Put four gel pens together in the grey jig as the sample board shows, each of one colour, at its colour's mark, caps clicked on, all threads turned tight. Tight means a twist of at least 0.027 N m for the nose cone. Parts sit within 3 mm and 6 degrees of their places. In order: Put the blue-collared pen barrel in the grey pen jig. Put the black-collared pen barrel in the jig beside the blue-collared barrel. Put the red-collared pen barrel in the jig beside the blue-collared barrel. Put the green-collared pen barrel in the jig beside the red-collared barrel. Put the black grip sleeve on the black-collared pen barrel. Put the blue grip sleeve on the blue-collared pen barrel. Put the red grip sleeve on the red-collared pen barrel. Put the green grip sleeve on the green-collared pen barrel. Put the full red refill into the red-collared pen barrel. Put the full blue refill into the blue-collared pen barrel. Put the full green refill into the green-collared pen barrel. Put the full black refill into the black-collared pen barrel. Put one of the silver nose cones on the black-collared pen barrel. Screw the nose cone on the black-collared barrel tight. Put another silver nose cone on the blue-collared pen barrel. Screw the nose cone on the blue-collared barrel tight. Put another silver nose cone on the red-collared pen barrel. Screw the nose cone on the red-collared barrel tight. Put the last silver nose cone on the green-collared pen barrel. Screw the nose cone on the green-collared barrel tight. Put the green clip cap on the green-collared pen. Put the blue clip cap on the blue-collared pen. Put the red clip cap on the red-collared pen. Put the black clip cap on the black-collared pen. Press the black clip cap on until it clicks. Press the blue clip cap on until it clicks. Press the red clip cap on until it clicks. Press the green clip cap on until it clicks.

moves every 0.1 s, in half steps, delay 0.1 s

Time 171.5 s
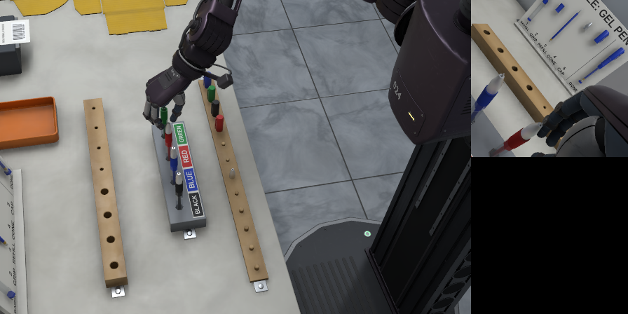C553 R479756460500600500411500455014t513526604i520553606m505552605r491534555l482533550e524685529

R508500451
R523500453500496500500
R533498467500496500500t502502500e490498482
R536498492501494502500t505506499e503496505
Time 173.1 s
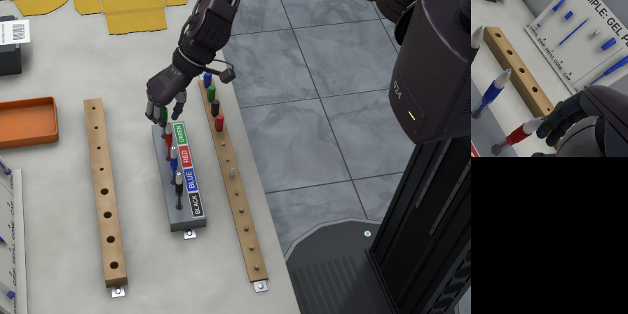C553 R480756462500600500415500447014t513526604i520552605m505552605r491534555l482533550e526685531

R482500481
R482500466
R493498458
R511498456
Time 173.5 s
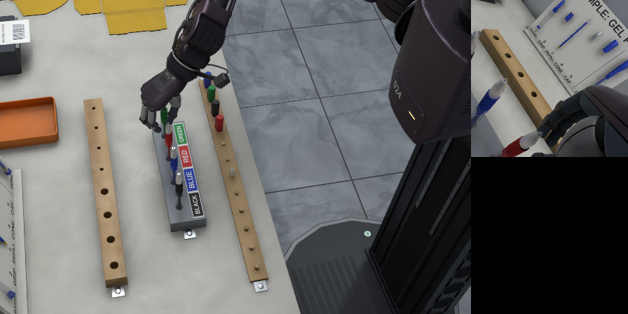C553 R478756458500600500415500447014t513526604i520553605m505552605r491534555l482533550e523685528

R526498456
R533500467
R536498492t505505499
R526500521t502503500
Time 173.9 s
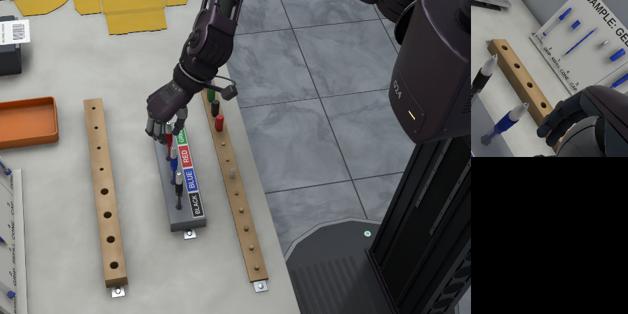C553 R482756451500600500415500447015t512525605i520553605m505552605r491534555l482533550e521685523

R510500539t500501500
R492500544
R480500545
R473500531
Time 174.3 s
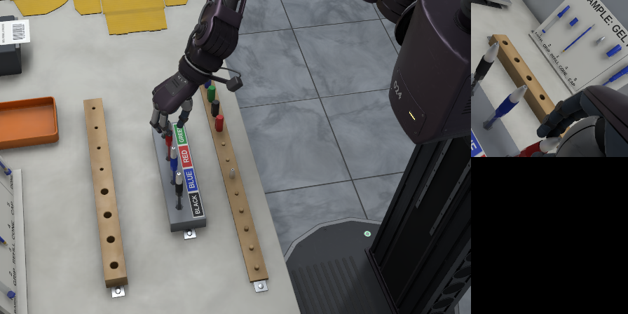C553 R483756458500600499415499447016t513526604i520554605m506556606r491534555l482533550e524686529

R467500505i499496500
R477500477i499495499
R493500458i500498500e477492463
R511498452e480494467
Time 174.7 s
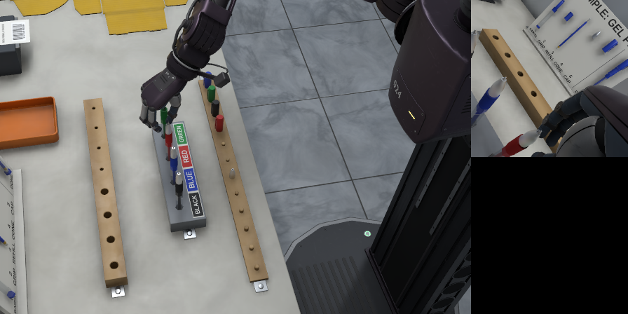C553 R478756458500600500415500447013t513526604i520552605m505552605r491534555l482533550e524686528

R523496453
R535498469i500501500
R539498493t507505500
R526500521
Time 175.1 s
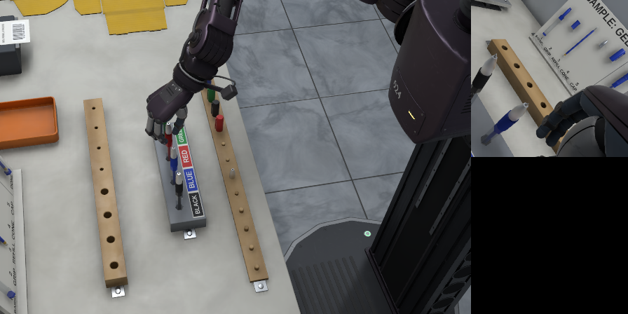C553 R482756451500600500415500447015t511525605i520552605m505552605r491534555l482533550e521685523

R509500538t501501500
R490500543
R478500546
R470502535
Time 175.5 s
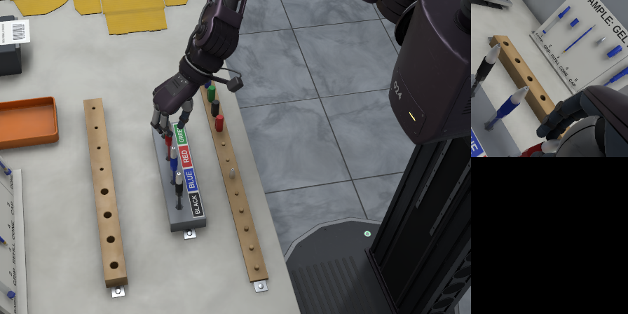C553 R483755457500600500415499447016t513526605i520553605m506557606r491534555l482533550e524686528

R468500507i499497500
R477500477i499495499e481494472
R492498457i500499500e476490461
R511498452e480496467
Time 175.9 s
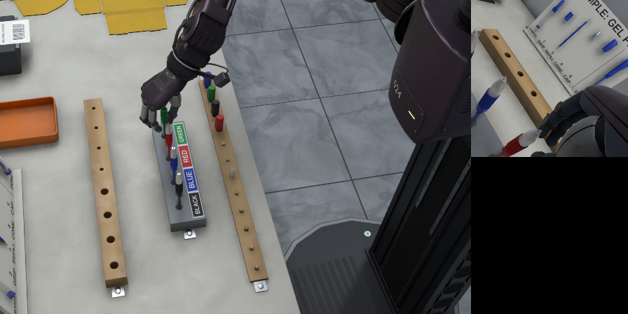C553 R478756458500600500415500447013t513527605i520552605m505552605r491534555l482533550e524686528

R524498454e485502474
R535498469
R538498491t507505500
R528500520
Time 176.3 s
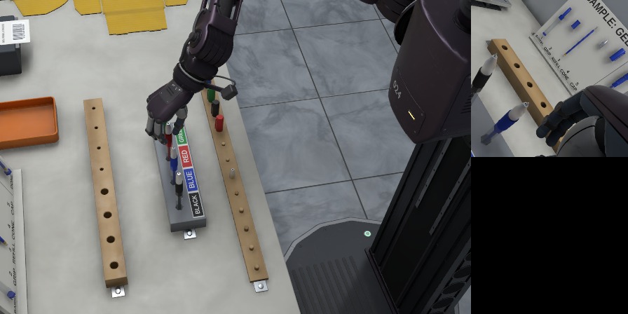C553 R482756451500600500415500447015t512525605i520553606m505552605r491534555l482533550e521685523

R510500539t501501500
R490500546
R477498545t500499500
R472502534
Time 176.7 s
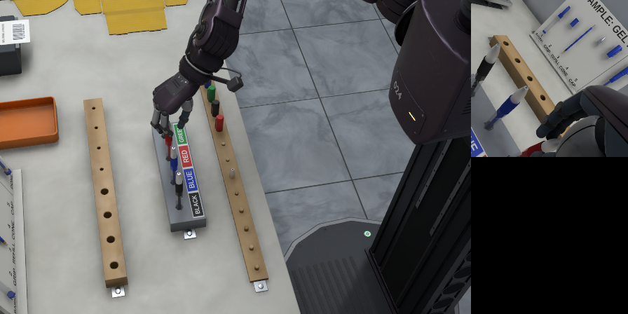C553 R483756457500600499415499447016t513527605i520553606m506557606r491534555l482533550e524686528

R471500508m499496499
R485500481i499495499m500499500
R506498467i500498499
R519498470m500501500e491498487
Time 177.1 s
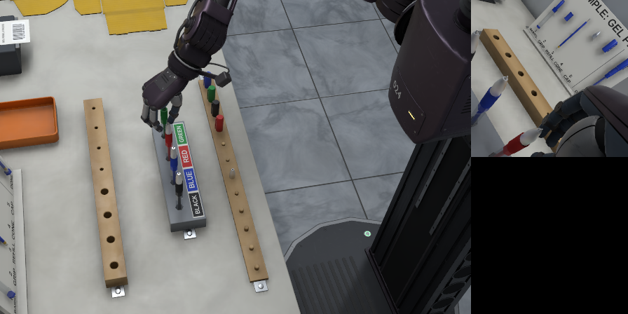C553 R479756459500600500415500447014t513526605i520552606m505552605r491534555l482533550e524686529

R516498484i500501500e497496495
Re499496498
hold
hold
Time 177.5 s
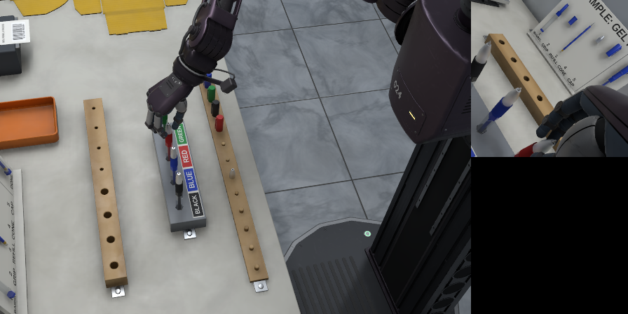C553 R481756456500600500415500447014t513526605i520553605m505553605r491534555l482533550e523685527

R502500499t500506500i500495500m500495500
R503502501
Rt500506500i500495500m500495500
Rt500503500i500495500m500495500
Rt500505498i499498499m500498499
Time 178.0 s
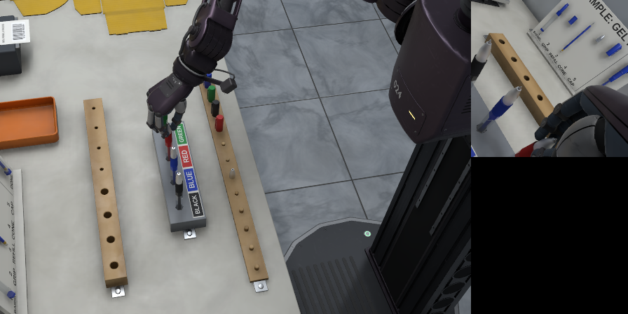C553 R481756456500600500415500447006t513530605i520549606m505549605r491534555l482533550e523686527

R502500499500502500500t501513495i498496498m500496497r500500499l501500498
R502500499500514500500t502519492i498493497m500494496r500500498
R502500499500530500500i498491496m499492496
R503500498500540500500t501516493r500500498l501500498
